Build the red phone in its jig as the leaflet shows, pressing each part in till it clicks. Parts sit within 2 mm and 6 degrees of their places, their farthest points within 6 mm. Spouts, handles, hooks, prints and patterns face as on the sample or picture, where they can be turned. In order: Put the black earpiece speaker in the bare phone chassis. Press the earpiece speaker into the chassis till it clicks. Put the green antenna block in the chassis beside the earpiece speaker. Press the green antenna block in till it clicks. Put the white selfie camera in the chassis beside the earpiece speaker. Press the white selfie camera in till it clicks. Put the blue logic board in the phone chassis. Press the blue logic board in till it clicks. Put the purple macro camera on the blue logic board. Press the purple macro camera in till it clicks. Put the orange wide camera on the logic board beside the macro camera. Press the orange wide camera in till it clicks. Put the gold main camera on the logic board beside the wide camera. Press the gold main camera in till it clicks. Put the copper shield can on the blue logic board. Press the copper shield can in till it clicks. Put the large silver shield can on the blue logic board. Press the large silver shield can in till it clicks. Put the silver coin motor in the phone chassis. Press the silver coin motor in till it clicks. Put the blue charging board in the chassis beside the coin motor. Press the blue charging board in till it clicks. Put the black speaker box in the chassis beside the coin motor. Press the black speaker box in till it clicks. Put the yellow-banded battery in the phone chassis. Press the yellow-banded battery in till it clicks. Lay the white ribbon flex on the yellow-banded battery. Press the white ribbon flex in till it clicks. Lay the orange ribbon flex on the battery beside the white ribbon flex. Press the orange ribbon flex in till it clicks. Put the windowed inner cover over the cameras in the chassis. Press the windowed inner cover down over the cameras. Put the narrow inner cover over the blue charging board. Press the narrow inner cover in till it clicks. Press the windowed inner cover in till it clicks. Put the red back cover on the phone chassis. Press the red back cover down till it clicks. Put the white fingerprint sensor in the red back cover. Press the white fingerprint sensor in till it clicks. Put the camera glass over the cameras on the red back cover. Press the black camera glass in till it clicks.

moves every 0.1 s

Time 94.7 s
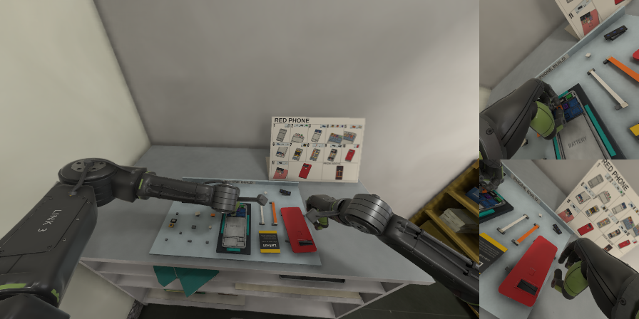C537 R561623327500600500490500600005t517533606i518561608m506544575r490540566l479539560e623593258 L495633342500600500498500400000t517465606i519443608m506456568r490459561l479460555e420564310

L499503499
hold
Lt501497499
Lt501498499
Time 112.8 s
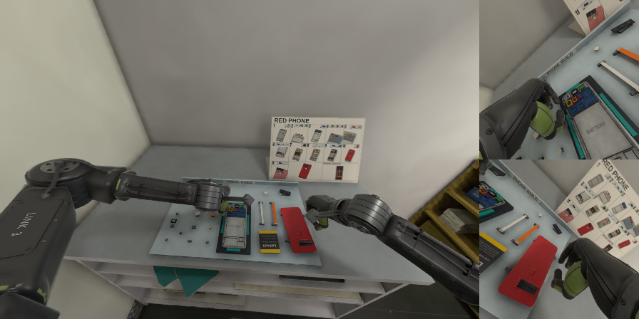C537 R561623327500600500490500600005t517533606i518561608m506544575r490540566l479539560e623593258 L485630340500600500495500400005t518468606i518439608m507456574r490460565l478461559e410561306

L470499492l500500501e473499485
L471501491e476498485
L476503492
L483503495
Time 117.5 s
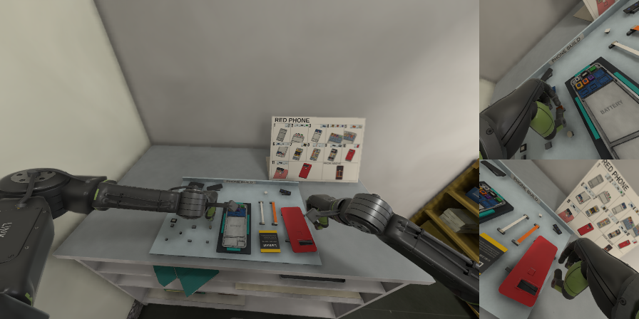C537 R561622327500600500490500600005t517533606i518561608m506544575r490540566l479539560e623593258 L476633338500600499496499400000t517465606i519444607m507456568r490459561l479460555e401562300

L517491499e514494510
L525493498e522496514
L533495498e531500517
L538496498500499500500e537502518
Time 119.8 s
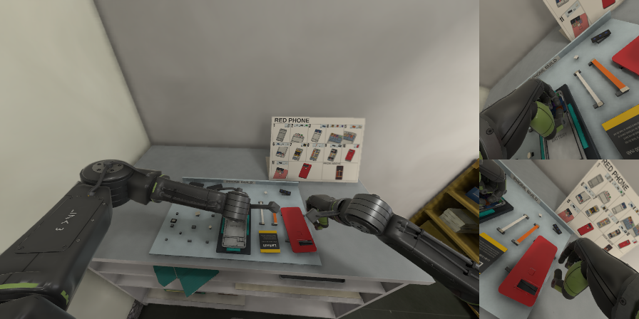C537 R561623327500600500490500600005t517533606i518561608m506544575r490540566l479539560e623593258 L502634338500600500499500400000t517465606i519444608m507456568r490459561l479460555e427566312

L499499499t500499500i500501500
L499499498t500501500i500499500
Lt500503500i500497500
hold
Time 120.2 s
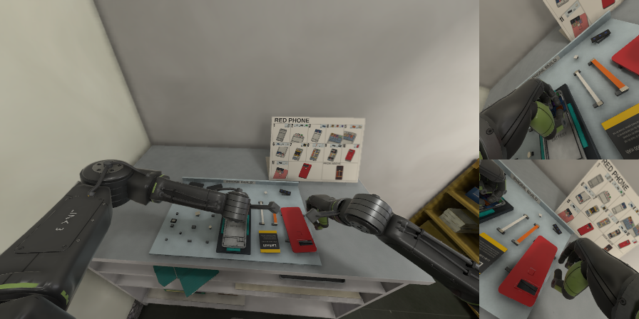C537 R561623327500600500490500600005t517533606i518561608m506544575r490540566l479539560e623593258 L502634337500600500499500400003t517467606i519443608m507456568r490459561l479460555e427566312

L499498499t500501500i499496500m500500501r500500501l500500501
L499496499m500500503r500500502l500500502
L497493498m500500504r500501503
L495491497m500501503r500501503l500500502
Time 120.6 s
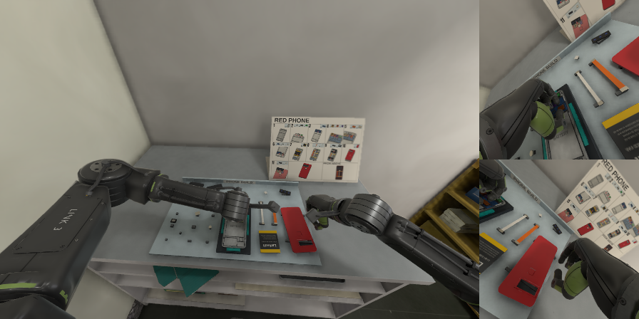C537 R561623327500600500490500600005t517533606i518561608m506544575r490540566l479539560e623593258 L502633337500600500499500400005t517467606i518439608m507457572r490460563l478460557e426565312

L495493498m499500502r500500502
Lm499500502r500500502e499496500
Ll500501501
hold
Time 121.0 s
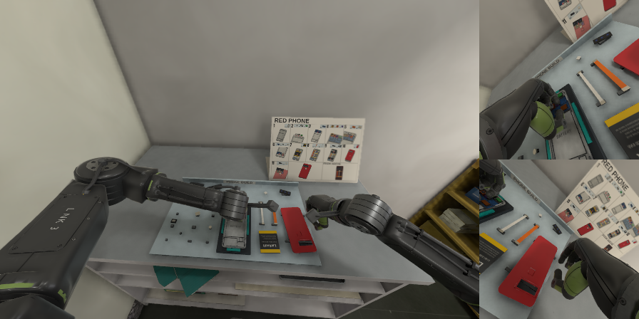C537 R561623327500600500490500600005t517533606i518561608m506544575r490540566l479539560e623593258 L501632337500600500499500400005t517467606i518439608m506457574r490460565l478460558e426564312

hold
Ll501500501
Ll501500501
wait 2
L499500500t500495500i500505500
L500502500
L500502500
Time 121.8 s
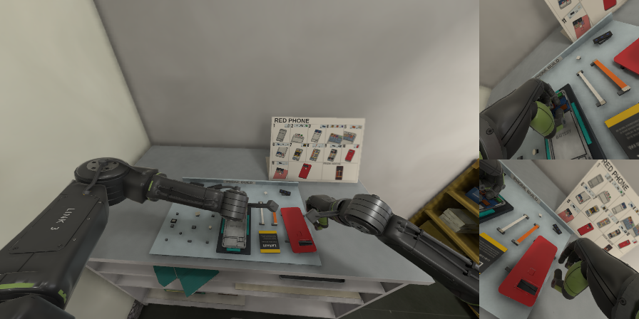C537 R561623327500600500490500600005t517533606i518561608m506544575r490540566l479539560e623593258 L501632337500600500499500400000t517464606i518442608m506457574r490460566l479461560e426565312

L500502500i501505500
L500502501i501505500
L501501500t500499500i501505499
L500500500t500498500i500503499
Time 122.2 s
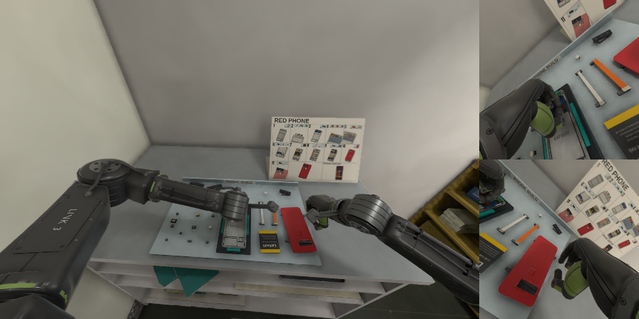C537 R561623327500600500490500600005t517533606i518561608m506544575r490540566l479539560e623593258 L502634337500600500499500400000t517462606i519447608m506457574r490460566l479461560e426565312

L500501500t500497501
L499502500t500496500
L499503499t500498500i500501500
L499507499t501496498i501505498l500500499
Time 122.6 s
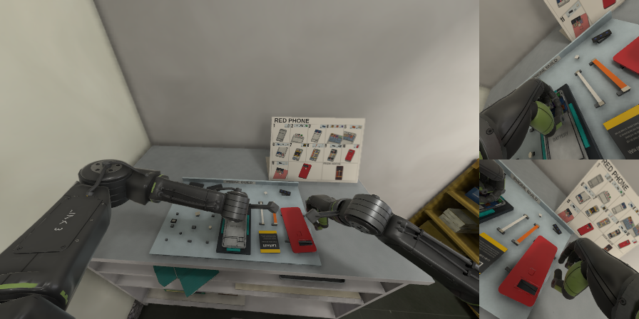C537 R561623327500600500490500600005t517533606i518561608m506544575r490540566l479539560e623593258 L502634338500600500499500400000t517460607i519448608m506457574r490460566l479461560e426566312

L499511499t502491494i502510494m500500497r500500497l500500497
L499514499t503486491i503514491
L499518498m500500497r500500497
L499519498m500500497r500500497l501499498
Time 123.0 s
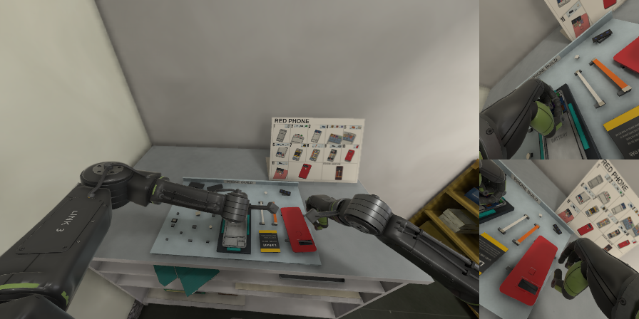C537 R561623328500600500490500600005t517533606i518561608m506544575r490540566l479539560e623593259 L502635339501600502499502400000t517460604i520449605m506457571r490460563l479460557e427568313

L498520498m500500497l501499498
Lm500500497r500500497l501499498
Li502512494m500500497r500500497l500500498
L499520497m500500497l500500498
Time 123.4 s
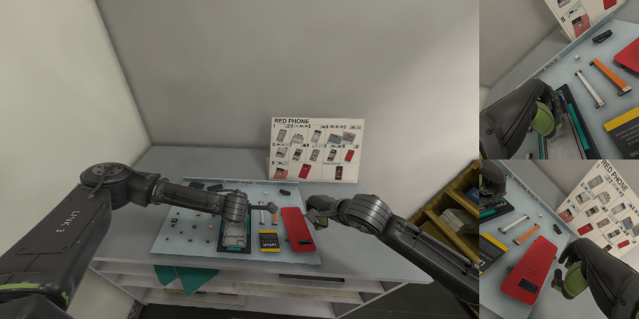C537 R561623328500600500490500600005t517533606i518561608m506544575r490540566l479539560e623593259 L502636340501600502499502400000t517460603i520449604m506457567r490460560l479459554e427568313

Lm500500497r500499497l500500498
L499518498m500500497l500499498
L499509498m500499498e503499501
L499499497t502486495i502512495
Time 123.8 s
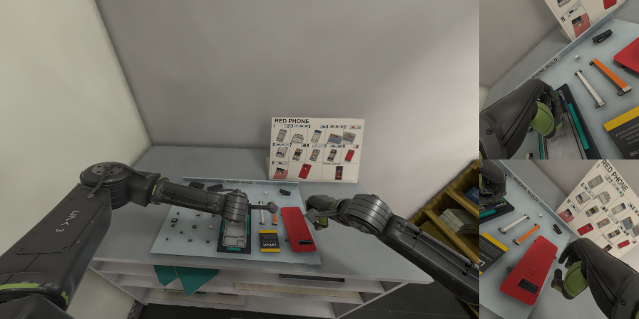C537 R561623328500600500490500600005t517533606i518561608m506544575r490540566l479539560e623593259 L502635339501600501499501400000t517460604i520449605m506456564r490459557l478459552e427567313

L499496497t502491497i501507497m500500502r500500501l501501501
L499495498t501502500i499496500m500500506r500500504l501501504
L499492498t500509502i498488501m500501509r500501508l501502507
L498489498t500511503m500500505
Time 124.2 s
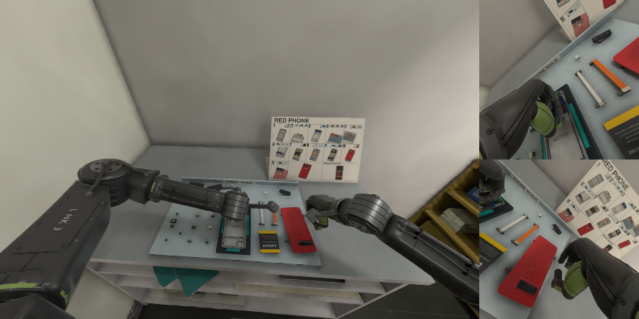C537 R561623327500600500490500600005t517533606i518561608m506544575r490540566l479539560e623593258 L502633337500600500499500400000t518461605i519445606m506457569r491460561l479460555e426565312

L493490499500497500500t500508501m500500502l500501504
L486492500500495500500m500500502r500500502
L476493500500494500500i500499500m500500502
L468494499500492499500m500500502e475495492
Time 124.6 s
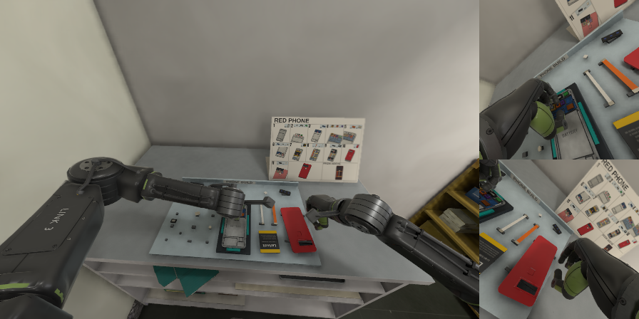C537 R561623327500600500490500600005t517533606i518561608m506544575r490540566l479539560e623593258 L496630338500600500505500400007t518469606i518437608m506457572r491460566l479461559e422564310

L459496499500491499500m500500502e470492489
L454497500500492500500e464494485
L452499500500492501500e463498482
L452499500500492500500e464497479
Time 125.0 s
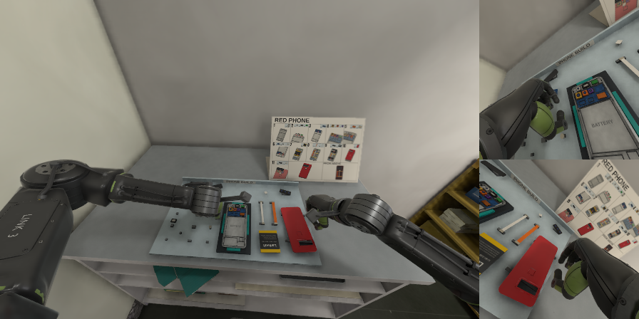C537 R561622327500600500490500600005t517533606i518561608m506544575r490540566l479539560e623593258 L478629337500600500518500402008t518469606i518437608m506457574r491460566l479461559e407561304

L456502500500492500500
L462503500500492500500
L471505499500493500500
L479505499500493500500
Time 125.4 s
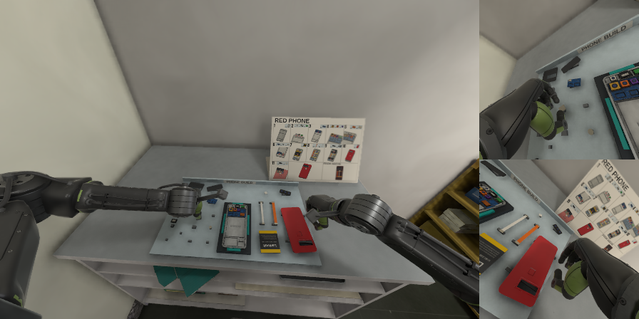C537 R561623327500600500490500600005t517533606i518561608m506544575r490540566l479539560e623593258 L461630337501600500529500404008t518469606i518437608m506457574r491460566l479461559e396561295

L488504499500495501500
L496501500500497501500
L500500500
hold
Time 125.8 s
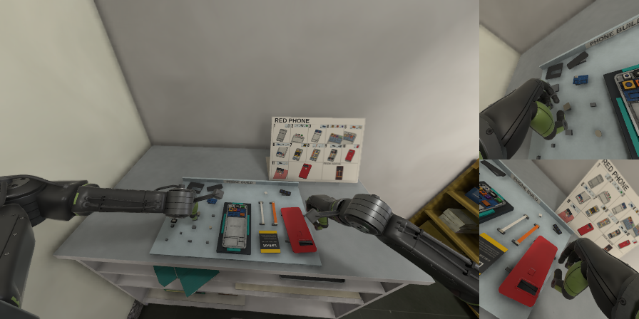C537 R561623327500600500490500600005t517533606i518561608m506544575r490540566l479539560e623593258 L458632337500600500534500406008t518469606i518437608m506457574r491460566l479461559e395562294

hold
hold
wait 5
L502502500500499500500
L503506502
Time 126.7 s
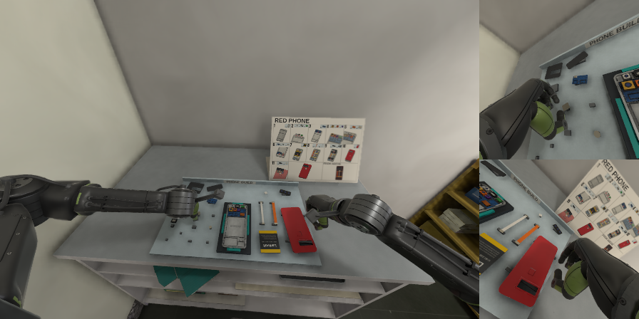C537 R561623327500600500490500600005t517533606i518561608m506544575r490540566l479539560e623593258 L459633338500600500534500406008t518469606i518437608m506457574r491460566l479461559e395563295

L503507503
L503507502
L502506501500499499500
L500506499
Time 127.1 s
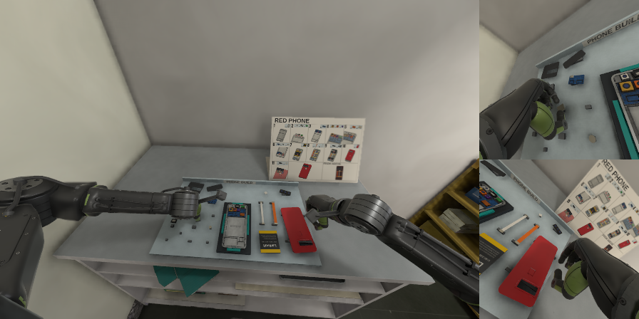C537 R561623327500600500490500600005t517533606i518561608m506544575r490540566l479539560e623593258 L460636339501600500535500406008t518469606i518437608m506457574r491460566l479461559e397565296

L499504499500500500500
L499502499
hold
L500500499
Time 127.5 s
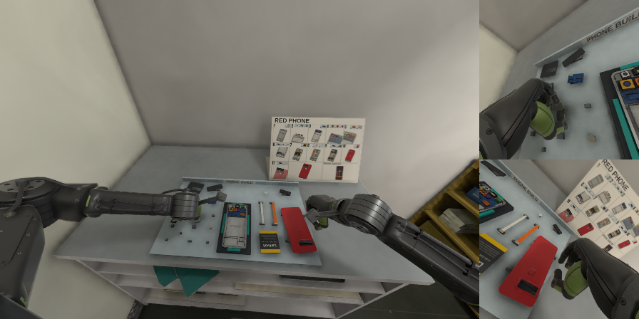C537 R561623327500600500490500600005t517533606i518561608m506544575r490540566l479539560e623593258 L460637338500600500535500406008t518469606i518437608m506457574r491460566l479461559e397565296

Lt500495500i500505500e502496502
hold
hold
Li501505500
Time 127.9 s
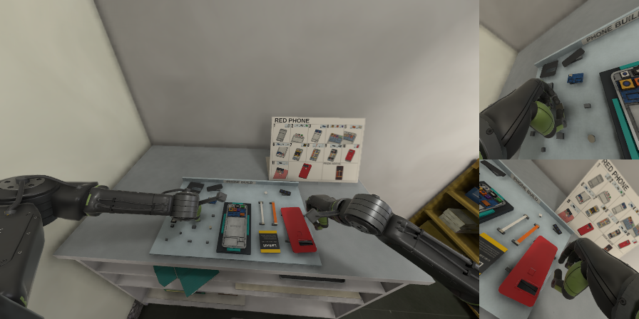C537 R561623327500600500490500600005t517533606i518561608m506544575r490540566l479539560e623593258 L460637338500600500535500406002t518465607i518440608m506457574r491460566l479461559e397564296

Lt500501499i500502499
Lm500500498r499499498l500500498
Lt500498498i500503498m500500497r500500497
Lm500500497l500500497
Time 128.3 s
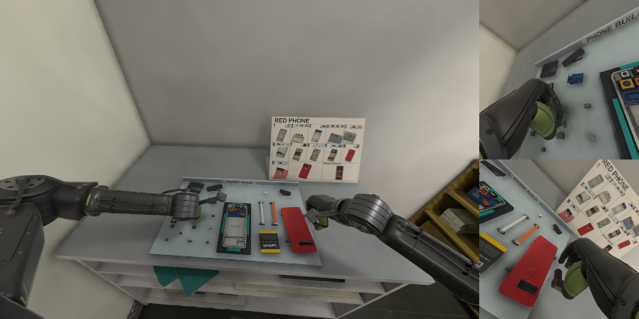C537 R561623327500600500490500600005t517533606i518561608m506544575r490540566l479539560e623593258 L460637338500600500535500406003t517467606i518442608m506457572r490460564l479461558e397564296

Lm500500497r500500497
Lm500500497l500499498
hold
Lr500499499
L500497500
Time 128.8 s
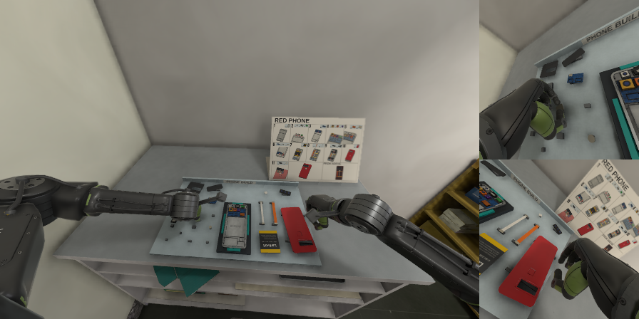C537 R561623327500600500490500600005t517533606i518561608m506544575r490540566l479539560e623593258 L460637338500600500535500406003t517466606i518441608m506457569r490459561l478460555e397564296

L500496500
L500493499
L500492499
L504490499500503500500
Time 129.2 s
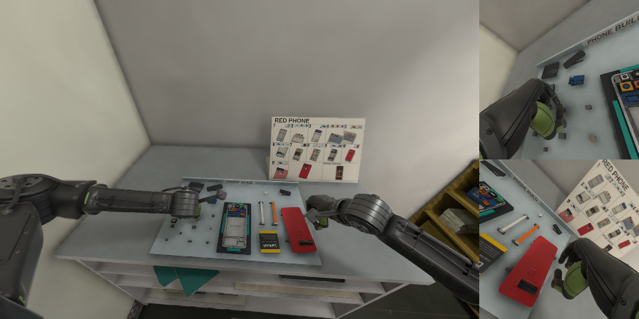C537 R561623327500600500490500600005t517533606i518561608m506544575r490540566l479539560e623593258 L460635339500600500535500406003t517466606i518441608m506457569r490459561l478460555e397563296

L511490499500505500500
L521491500500507500500
L530492501500509500500
L539493502500510500500
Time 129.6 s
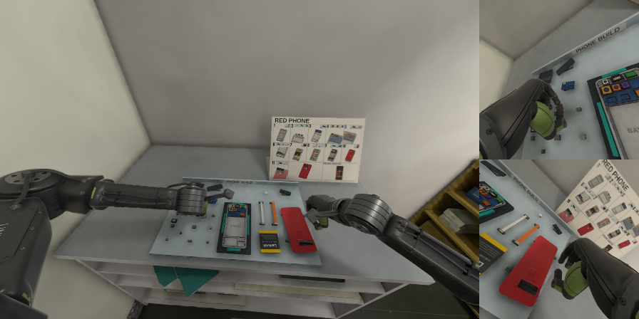C537 R561623327500600500490500600005t517533606i518561608m506544575r490540566l479539560e623593258 L469631339500600500525499403003t517466606i518441608m506457569r490459561l478460555e402562300

L545494502500509500500e533499520
L548496501500509500500e537499520
L548498502501509500500e539500518
L543500501501509499500e533502513
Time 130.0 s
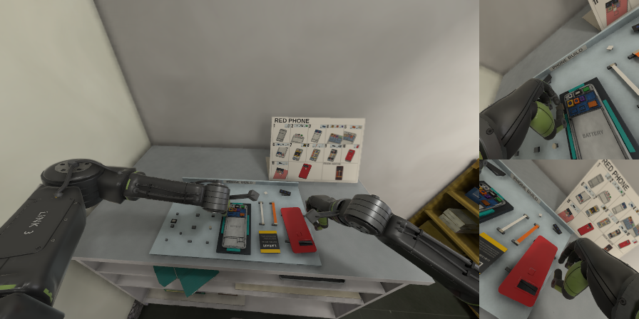C537 R561623327500600500490500600005t517533606i518561608m506544575r490540566l479539560e623593258 L489630341500600500511500401003t517466606i518441608m506457569r490459561l478460555e417562309

L537500501500509499500
L529501501500509500500
L521503500500508500500
L511502500500505499500
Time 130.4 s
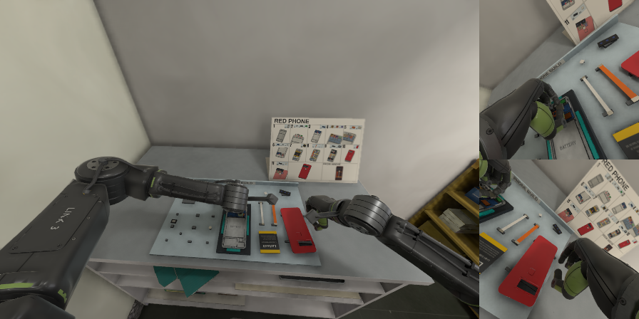C537 R561624327500600500490500600005t517533606i518561608m506544575r490540566l479539560e623593257 L502632342500600499498499400003t517466606i518441608m506457569r490459561l478460555e427564312

L503501499500503499500
hold
L499499499501501500500
hold
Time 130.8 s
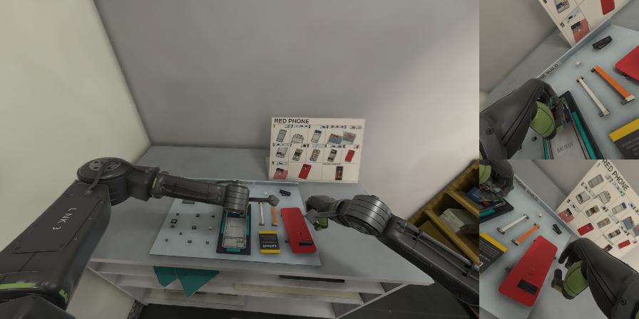C537 R561623327500600500490500600005t517533606i518561608m506544575r490540566l479539560e623593257 L503632342500600500495500400003t517466606i518441608m506457569r490459561l478460555e427565312

hold
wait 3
L498499499
hold
hold
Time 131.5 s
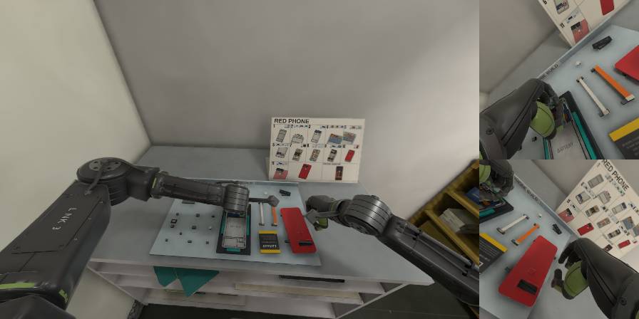C537 R561623327500600500490500600005t517533606i518561608m506544575r490540566l479539560e623593257 L503632342500600500495500400003t517466606i518441608m506457569r490459561l478460555e427565312

hold
L498502500
L498504500
L498505500
L499504499
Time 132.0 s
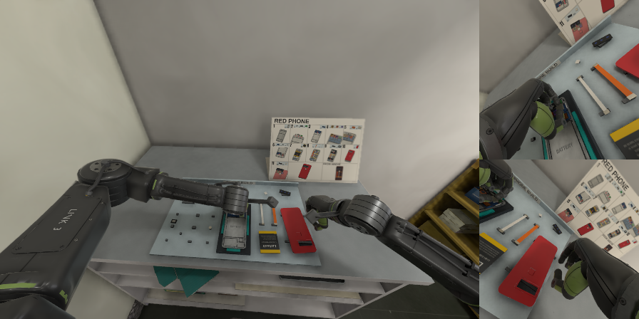C537 R561623327500600500490500600005t517533606i518561608m506544575r490540566l479539560e623593257 L503634342500600500495500400003t517466606i518441608m506457569r490459561l478460555e426566312

L499503499
hold
hold
Lt501499500
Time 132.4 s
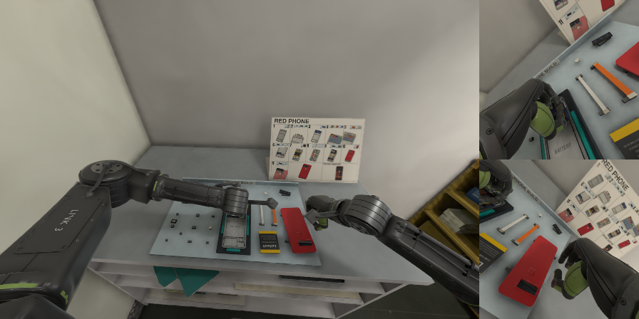C537 R561623327500600500490500600005t517533606i518561608m506544575r490540566l479539560e623593257 L503635342500600500495500400003t517466606i518441608m506457569r490459561l478460555e426566312

L499499499t500499500i500501500
L499499498t500501500i500499500
Lt500502500i500497500
hold
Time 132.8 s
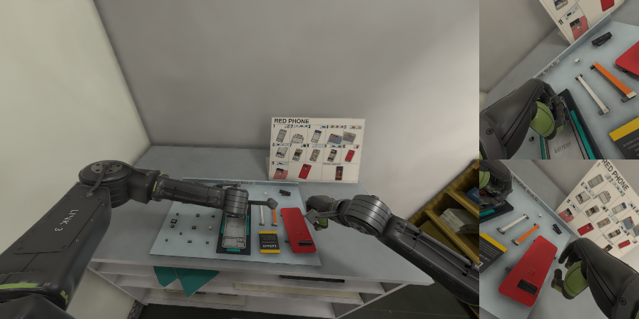C537 R561623327500600500490500600005t517533606i518561608m506544575r490540566l479539560e623593257 L503635342500600500495500400004t518467606i518441608m506457569r490459561l478460555e426566312

L499498499t500501500i500497500m500500502r500500502l500500501
L499496499m500500504l500501502
L497493498m500500504l501501503
L494491498m500500503r500500502
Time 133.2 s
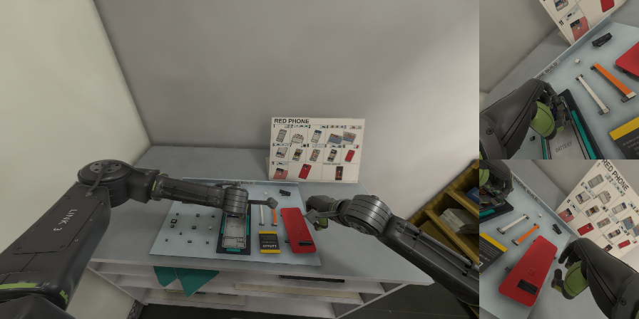C537 R561623327500600500490500600005t517533606i518561608m506544575r490540566l479539560e623593257 L502634341500600500495500400006t518468606i518438608m506457572r490459563l478461557e426566312

L495493498l500500502
Lm500499501r500500502
Ll500500501
Lm500500501r500501502
Lt500495500i500505500m500500501
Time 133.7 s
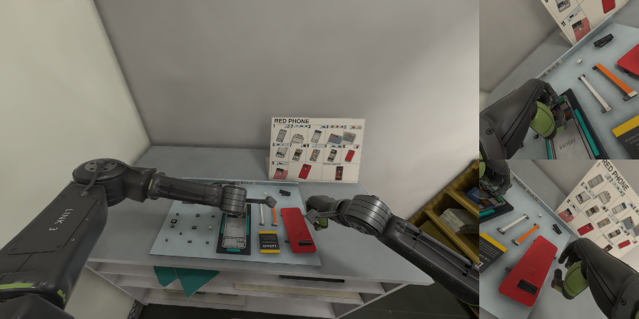C537 R561623327500600500490500600005t517533606i518561608m506544575r490540566l479539560e623593257 L501632341500600500495500400007t518468606i518438608m506456574r490459565l479461559e425565311

L500500500e501497501
L500501500i500505500
L500501500i501505500
L500501500i501505500
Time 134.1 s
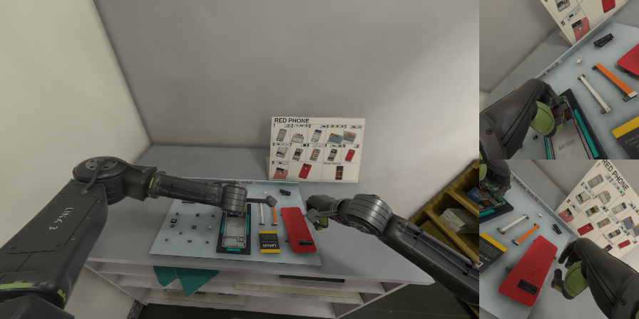C537 R561623327500600500490500600005t517533606i518561608m506544575r490540566l479539560e623593258 L502632341500600500495500400000t518463606i518443608m506457574r490460566l479461559e425564312

L501502500t500499500i501505500
L501501500t500501500i500502499
L500501500t501495497i501506496m500500498r500500498l500500499
L500501500t500496500i500502500m499500500r499500500l500500501
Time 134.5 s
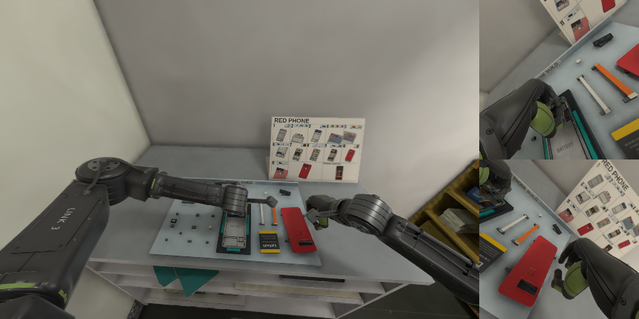C537 R561623327500600500490500600005t517533606i518561608m506544575r490540566l479539560e623593258 L502633342500600500495500400000t518462606i519448607m506456574r490460566l479461559e426564312

L500501500
L500501500t500497501m500500501r500500501l500500501
L499502499t500499499i500502499
L499503499t500498498i500503498m500500498r500499498l501500498
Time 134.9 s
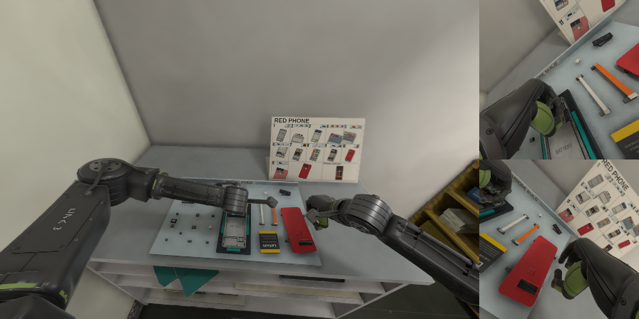C537 R561623327500600500490500600005t517533606i518561608m506544575r490540566l479539560e623593258 L503634342500600500495500400000t518460607i519448608m506457574r490460566l478461560e426565312

L499507499t501492495i502508495m500500497r500500497l501500497
L499510499t502487492i503512492m500500497
L498514498t502485491i503514491m500500497r500500497l501500497
L498517498i503513492m500500497r500500497
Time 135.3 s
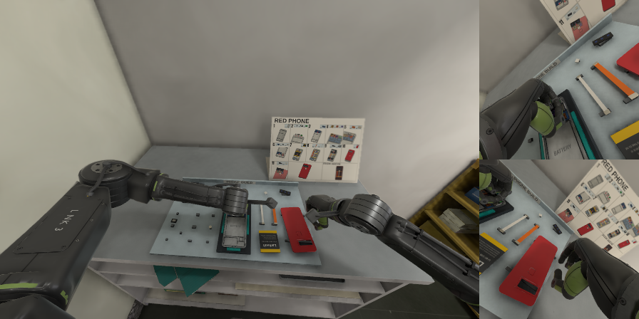C537 R561623328500600500490500600005t517533606i518561608m506544575r490540566l479539560e623593259 L503635343501600501495501400000t517460605i520450606m506456571r490460563l479461557e427566312

L498519498m500500497l501500498
L498521498m500500497r500500497l500500498
Lt502485493m500500497l500500498
Lm500500497r500499497l500500498
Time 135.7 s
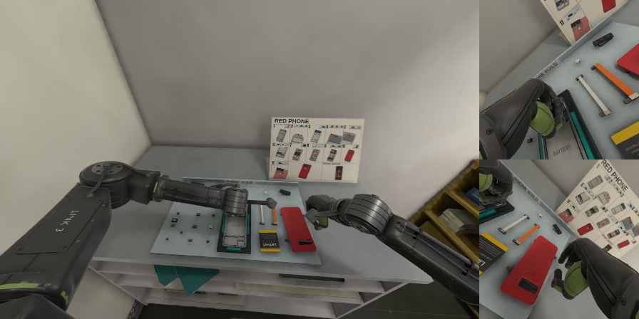C537 R561623328500600500490500600005t517533606i518561608m506544575r490540566l479539560e623593259 L503636344502600502495502400000t517461604i520450605m506456567r490460560l479461554e427567313

Lm500500497l500499498
hold
Lm500499498r500499498
L498522498
L498523498r499499499l500499499
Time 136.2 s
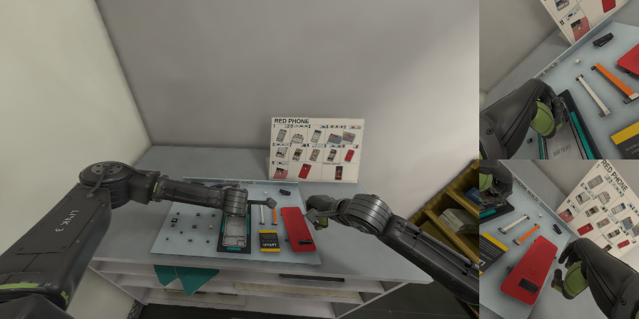C537 R561623328500600500490500600005t517533606i518561608m506544575r490540566l479539560e623593259 L503636344502600502495502400000t517461603i520450605m506455563r490459557l479460552e427567313

L500501502500500500500
hold
Lr500498499l500499499
hold
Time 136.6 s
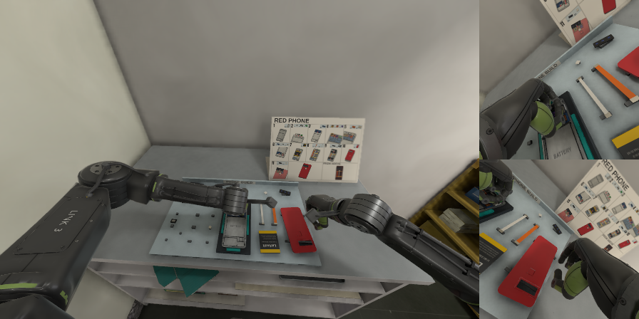C537 R561623327500600500490500600005t517533606i518561608m506544575r490540566l479539560e623593258 L503635344502600502495502400000t517460605i519450607m506455563r490457556l478458551e426567312

hold
L498503497498500502500
L497503494
L497501494498500502500t502490495i502508495m500500502r500501502l500501501
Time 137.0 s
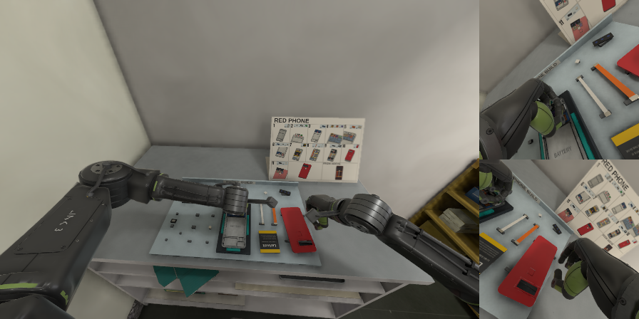C537 R561623327500600500490500600005t517533606i518561608m506544575r490540566l479539560e623593258 L503635343500600501495501400000t517460605i519450607m506455563r490457556l478458551e426567312

L498499495t501500499i500497499m500503504r500502505l501502505
L498496497t501507501i499490501m500501509r500504507l501502508
L498492497t500508501i498490501m500500508r500502508
L493489496500502500500m500499506l500501504
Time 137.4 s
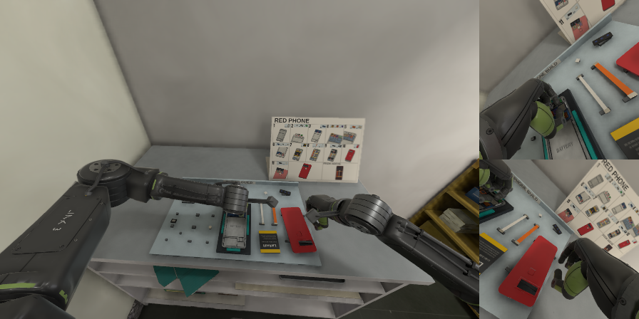C537 R561623327500600500490500600005t517533606i518561608m506544575r490540566l479539560e623593258 L502633342499600499495499400002t518466606i518440607m507457572r490460564l479460558e426566312

L487490493500504500500l500500502
L478492489500506499500i500499500m500500502e473492492
L470495485500507499500r500500501e466491488
L462497481500507500500e460493483
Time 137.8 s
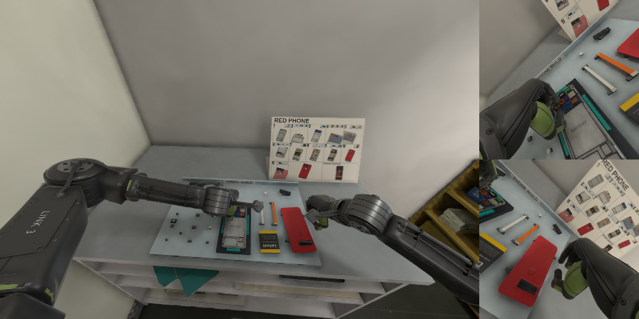C537 R561623327500600500490500600005t517533606i518561608m506544575r490540566l479539560e623593258 L492630336500600499486499401005t517467606i518439608m507457574r490460566l478461560e415562308

L457498478500507500500e453495476
L459500478500507500500e454496473
L464501481500507500500e462497473
L472504485500507501500e471499477
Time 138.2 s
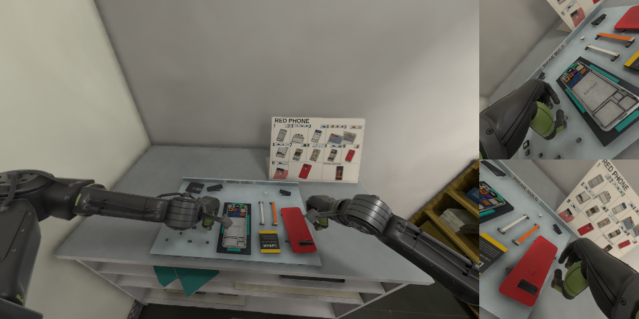C537 R561623327500600500490500600005t517533606i518561608m506544575r490540566l479539560e623593258 L476631327500600500476500403005t517467606i518439608m507457574r490460566l478460560e397561297

L480504490500506500500
L489504494500504500500
L495502498500502500500
hold
